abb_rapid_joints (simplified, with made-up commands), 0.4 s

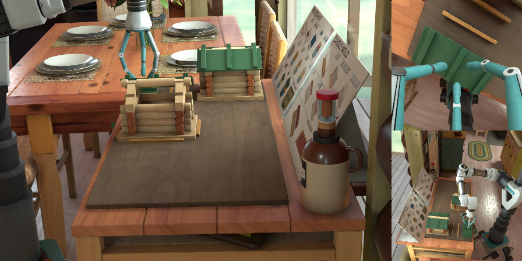R joints 105 19 -103 97 -80 79 12, 468 46 79, 0 1 -100, -46 -89 0, 41, tips 0 -27 199, 23 14 200, -23 13 199. Torso joints 312. Base. Camera -116 -1828 620, 35 87 -35, 92 -39 -4
MoveAbsJ [105.3,19.4,-103.5,96.7,-80.2,79.2,12.4], v10, fine, tool0;
g_MoveTo 40.7;
Set_thumb [0.0,-26.8,199.0];
Set_index [23.2,13.5,199.5];
Set_middle [-23.1,13.4,199.1];
Set_torso [311.7];
Set_base [0.0,0.0,0.0];

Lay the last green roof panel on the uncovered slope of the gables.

MoveAbsJ [105.1,19.2,-104.4,96.8,-80.6,78.2,12.3], v10, fine, tool0;
g_MoveTo 40.9;
Set_thumb [0.0,-27.0,199.0];
Set_index [22.8,13.4,199.4];
Set_middle [-22.9,13.9,199.8];
